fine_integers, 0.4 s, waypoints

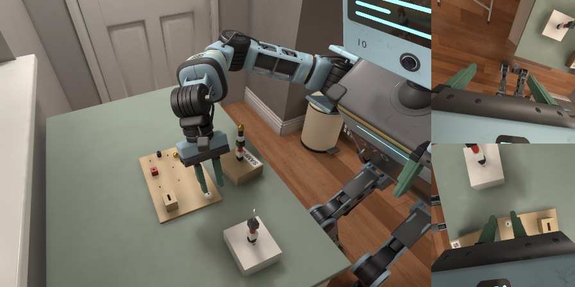R 588 -151 82, 2 42 -91, 100 -6 0, 31. L 420 206 278, 0 0 -100, 0 -100 0, 110. Base. Camera 778 251 617, -34 -66 -67, -88 48 -3
58795,-15057,8249,-20495,-19205,-4471,3105,42004,20616,27794,31395,15,-15,11000,0,0,0

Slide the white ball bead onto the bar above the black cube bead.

59114,-16984,6205,-20382,-19236,-4453,3105,42012,20645,27773,31403,15,-25,11000,31,24,4
